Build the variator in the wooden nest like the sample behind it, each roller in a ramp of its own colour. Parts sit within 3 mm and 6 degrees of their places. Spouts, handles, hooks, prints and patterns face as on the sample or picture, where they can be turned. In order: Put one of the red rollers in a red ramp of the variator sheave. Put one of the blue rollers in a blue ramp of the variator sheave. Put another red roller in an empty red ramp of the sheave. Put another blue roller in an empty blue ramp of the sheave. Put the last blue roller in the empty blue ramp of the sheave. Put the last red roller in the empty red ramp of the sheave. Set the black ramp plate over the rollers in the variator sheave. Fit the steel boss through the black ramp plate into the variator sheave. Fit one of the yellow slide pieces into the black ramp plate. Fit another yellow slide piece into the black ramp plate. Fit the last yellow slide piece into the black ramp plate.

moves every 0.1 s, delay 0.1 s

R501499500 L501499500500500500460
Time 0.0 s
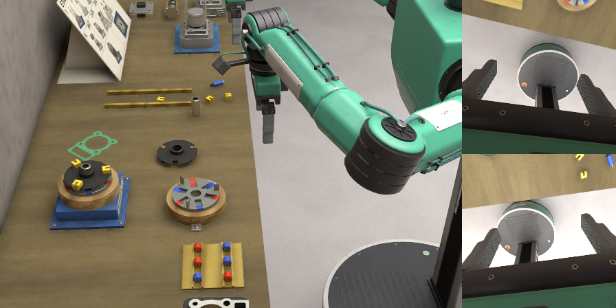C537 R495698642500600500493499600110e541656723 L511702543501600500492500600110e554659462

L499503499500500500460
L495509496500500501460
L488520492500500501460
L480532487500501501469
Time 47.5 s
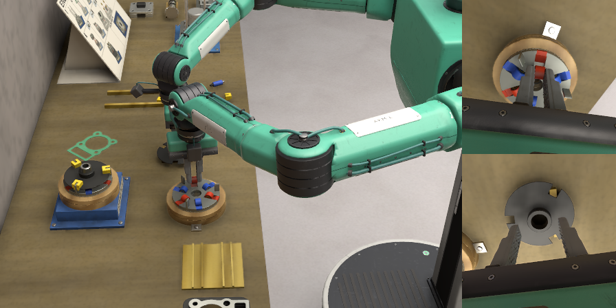C537 R458760609500600500493500600052e514684682 L471758567501600500598499518013e528689494

L501505500
L501505499
L501504499
hold
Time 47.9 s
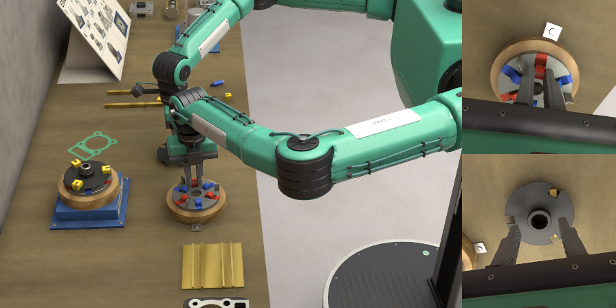C537 R458760609500600500493500600052e514684682 L471760567501600500598499518013e528690494

hold
hold
R501500500 L501500500500500500510
R500506500 L501500500500500500504
R499513500 L501499500
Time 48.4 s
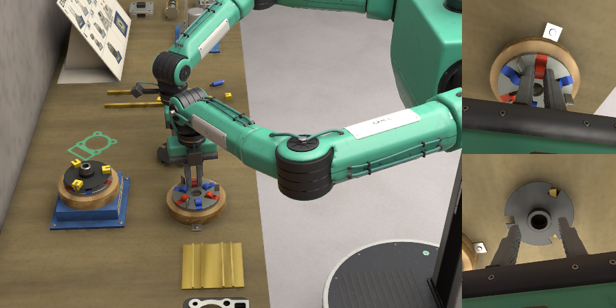C537 R457760609500600500493500600052e514685682 L471761567501600500598499518022e528690494

R499515501
R500512501500500500488 L501497500
R501505500 L501491500
R502501500500500500488 L502484500
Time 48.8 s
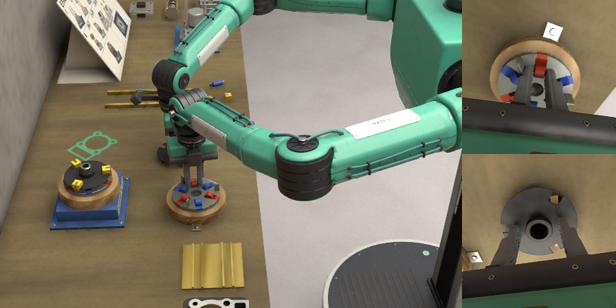C537 R457766610500600500493500600040e513688681 L471760567501600500598499518017e528690494

L503477498e500487498
L505474493
L513478480
R501498500500500500495 L522486465500500500540
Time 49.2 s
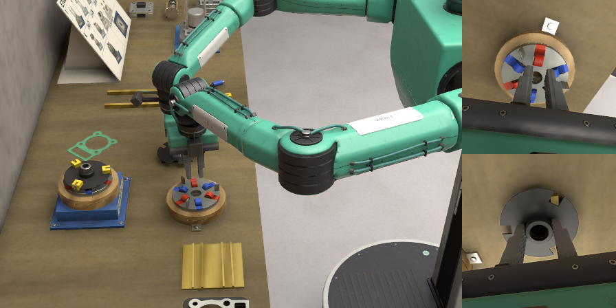C537 R457766610500600500493500600036e513689681 L473751565500600500598500518017e530684489

R501493500 L529493452500500500540
R501485499 L533497446500500500540e534497449
R502470494500501500500 L536499444500500500540e537497452
R505459487500502500500e498481492 L536500444500500499540e541499454
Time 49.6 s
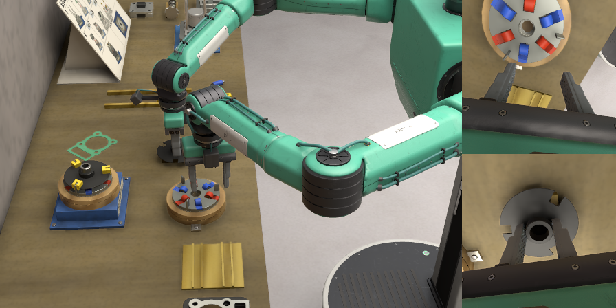C537 R457763609500600500493500600035e513686681 L485748544500600500598500518080e544682467

R510462473500505500500e497483483 L533503448
R513470459500507500500e495485470 L528505455
R516485449500508500500e494493460 L520510470
R517493444500510500500 L510510484
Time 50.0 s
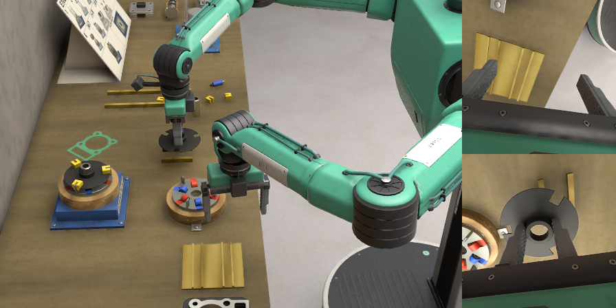C537 R461749595500600500501500600035e512679671 L498750523501600500598499518110e560684453

R519498443500510500500 L504506495
R519500444500510500500
R517502449500509501500e502503454
R515504458499507501500e502504459
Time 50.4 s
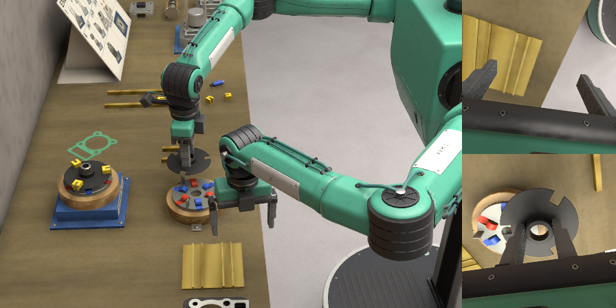C537 R468749570501600501516499599035e511680650 L499753520501600500598499518110e561684452

R510506473499505500500e503506474
R506508486
R502505496
hold
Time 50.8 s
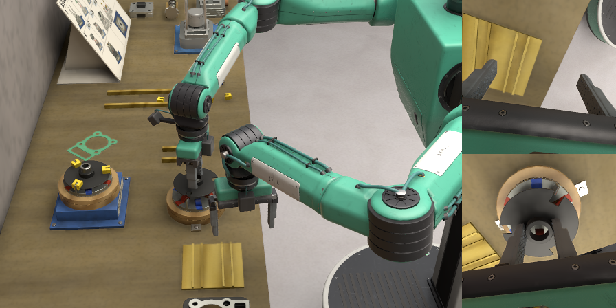C537 R472752559500600500522500598035e512682643 L500753520501600500598499518110e561685452

hold
hold
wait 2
R501498502
L501499502
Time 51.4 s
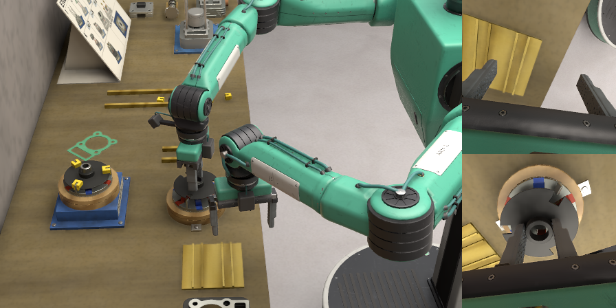C537 R472753559500600500522500598035e512682643 L500753520501600500598499518110e561685452

R502498502
hold
hold
hold
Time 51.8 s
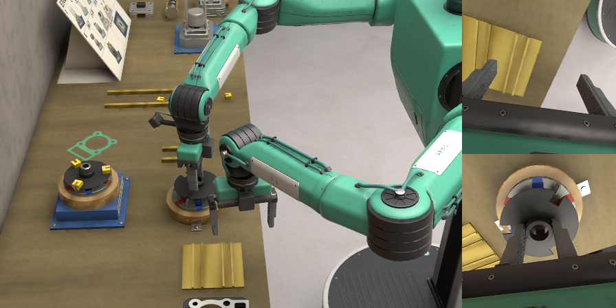C537 R472753560500600500522500598035e512682643 L500753520501600500598499518110e561685452

R500498501
R499499501
R499500501
R500502501
R501504501
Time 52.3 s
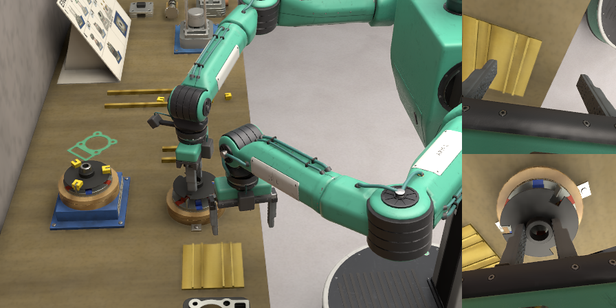C537 R471753560500600500522500598035e512683643 L500753520501600500598499518110e561685452

R501504501
R501503501
R501503501
R501504501
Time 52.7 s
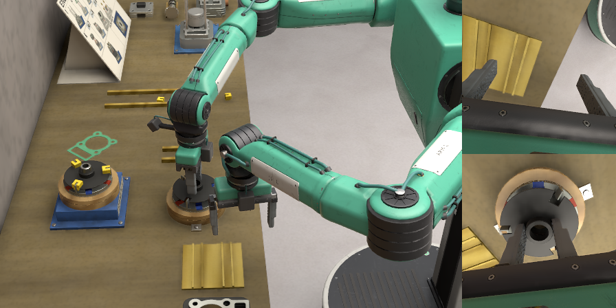C537 R471756560500600500522500598035e512685643 L500753520501600500598499518110e561685452

R501504501
R502502501
hold
hold
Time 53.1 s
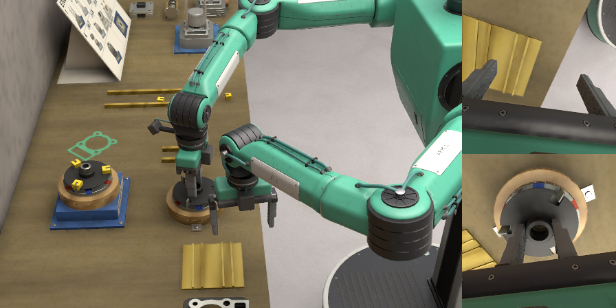C537 R471757560500600500522500598035e512686643 L500753520501600500598499518110e561685452

hold
R501502501
R501504501
R501506501
R501509501
